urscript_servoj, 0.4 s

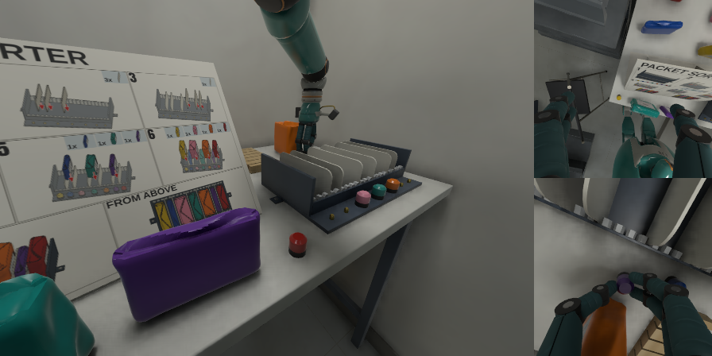R joints 109 28 125 72 80 73 3, 484 -561 47, 1 -1 -100, -21 98 -1, 14, tips 0 -15 144, 12 16 146, -12 16 146. L joints 121 58 -65 79 -72 112 -36, 508 169 357, 0 0 -100, 0 -100 0, 126, tips 0 75 145, 12 -74 147, -12 -74 147. Torso joints 448. Base. Head -45 24. Camera 171 -65 204, 65 -64 -41, -71 -71 0
servoj([1.9040, 0.4879, 2.1733, 1.2550, 1.3907, 1.2820, 0.0571]) # right
rq_move(227) # right
set_thumb([0.000, -0.015, 0.144]) # right
set_index([0.012, 0.016, 0.146]) # right
set_middle([-0.012, 0.016, 0.146]) # right
servoj([2.1055, 1.0068, -1.1398, 1.3803, -1.2599, 1.9618, -0.6308]) # left
rq_move(0) # left
set_thumb([0.000, 0.075, 0.145]) # left
set_index([0.012, -0.074, 0.147]) # left
set_middle([-0.012, -0.074, 0.147]) # left
set_torso([0.448])
set_base([0.000, 0.000, 0.0000])
set_head([-0.7832, 0.4204])

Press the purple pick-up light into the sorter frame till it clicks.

servoj([2.0770, 0.4958, 2.0768, 1.4307, 1.2816, 1.3607, 0.0145]) # right
rq_move(255) # right
set_thumb([0.000, 0.011, 0.130]) # right
set_index([0.012, -0.007, 0.136]) # right
set_middle([-0.012, -0.006, 0.136]) # right
servoj([2.1075, 1.0066, -1.1392, 1.3798, -1.2597, 1.9628, -0.6301]) # left
